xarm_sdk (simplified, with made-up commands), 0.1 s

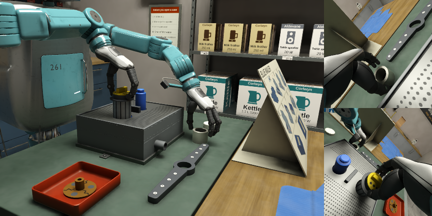R 454 -75 174, 0 0 -100, 100 1 0, 47, tips 15 15 124, 24 78 126, 6 77 125. L 647 101 44, 0 0 -100, -97 25 0, 68, tips 15 -8 124, 24 -91 125, 6 -91 125. Base. Camera 932 -725 348, -45 85 -26, 88 47 3
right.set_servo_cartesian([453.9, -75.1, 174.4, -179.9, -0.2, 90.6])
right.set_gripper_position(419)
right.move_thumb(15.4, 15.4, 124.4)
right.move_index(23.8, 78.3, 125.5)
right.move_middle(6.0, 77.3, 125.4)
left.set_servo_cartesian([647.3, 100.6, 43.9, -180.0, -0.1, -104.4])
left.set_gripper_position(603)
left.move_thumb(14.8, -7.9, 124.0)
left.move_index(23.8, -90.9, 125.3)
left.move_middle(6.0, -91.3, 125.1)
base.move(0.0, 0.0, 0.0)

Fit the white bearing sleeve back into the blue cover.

right.set_servo_cartesian([453.8, -75.1, 154.5, -179.9, -0.2, 90.6])
right.set_gripper_position(287)
right.move_thumb(16.5, 36.6, 120.3)
right.move_index(22.8, 67.3, 124.2)
right.move_middle(5.7, 66.6, 123.0)
left.set_servo_cartesian([647.4, 100.7, 37.6, -179.9, -0.1, -104.4])
left.set_gripper_position(533)
left.move_thumb(15.3, -14.3, 124.0)
left.move_index(23.9, -85.1, 125.3)
left.move_middle(6.0, -87.2, 125.1)
base.move(0.0, 0.1, 0.0)
